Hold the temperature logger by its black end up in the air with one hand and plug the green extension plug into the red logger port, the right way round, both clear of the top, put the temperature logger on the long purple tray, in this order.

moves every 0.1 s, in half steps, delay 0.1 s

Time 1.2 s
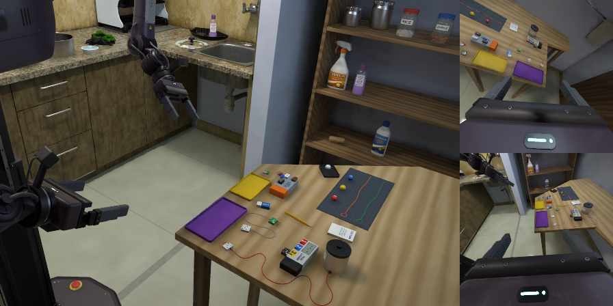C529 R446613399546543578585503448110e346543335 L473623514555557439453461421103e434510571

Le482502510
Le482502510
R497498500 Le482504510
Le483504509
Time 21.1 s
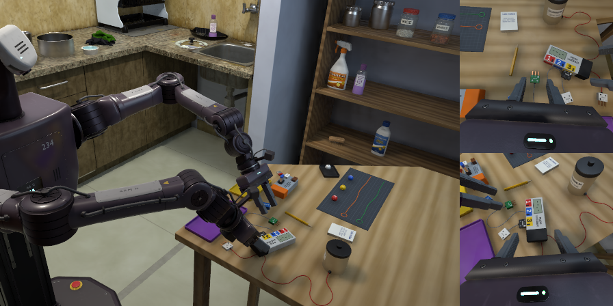C529 R530678446557575534552500414075e420622394 L541679479549578461439500421042e453615558

R508532506 L510532490
R503522503 L507520493
R500512503501498499500 L501510496
R497506500 L500504497
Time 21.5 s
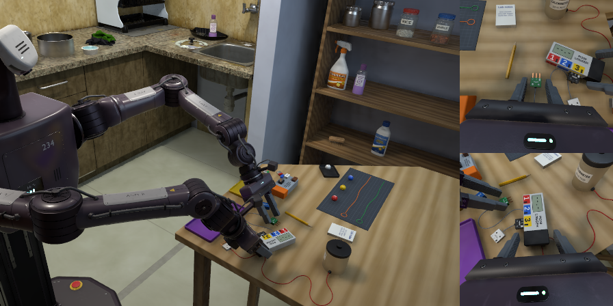C529 R532684447557574535552500415071e421625398 L543685477550578462439500421038e455616555

R496502499
hold
L497498500
R494498500499500499460 L497498500500500500462
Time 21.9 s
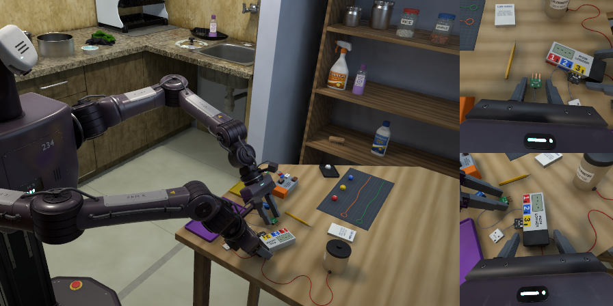C529 R532685447557574535552500415071e421626398 L543685477550578462439500421038e455616555

R496498499499500499460
R496498499500500500460 L497498500
hold
R496498499500500500460
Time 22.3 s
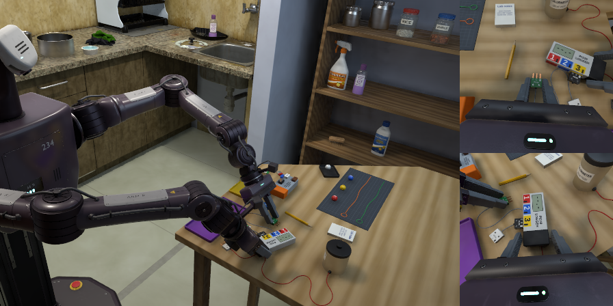C529 R532685447557574535553500415051e421626398 L543686477550578462439500421023e455616555

R496498499500500500490
R496498499500502500490
R496498499500502500490
hold
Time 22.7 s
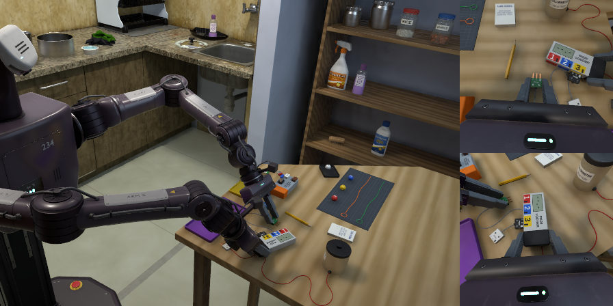C529 R532685447557574535552500415051e421626399 L543686477550578462439500421023e455616555

hold
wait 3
R494486497 L497488500
R494470497500498500500 L496474499
R493448493500494500500 L491456492
